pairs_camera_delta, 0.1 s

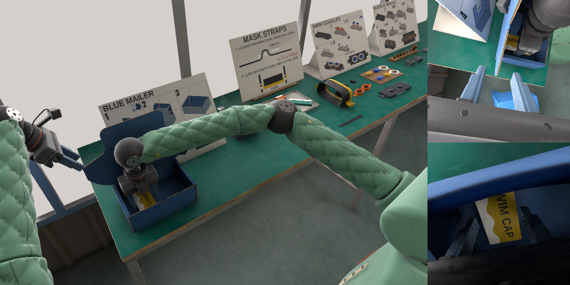R -229 188 956, 4 76 65, 85 -37 38, 66. L -391 54 822, 47 46 75, 54 53 -66, 40. Base. Camera 782, -4 -76 -64

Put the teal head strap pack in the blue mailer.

R: position x=+0 y=-35 z=-30 | L: position x=+0 y=+0 z=-1 | base forward=+0 left=+0 turn_left=+0.0
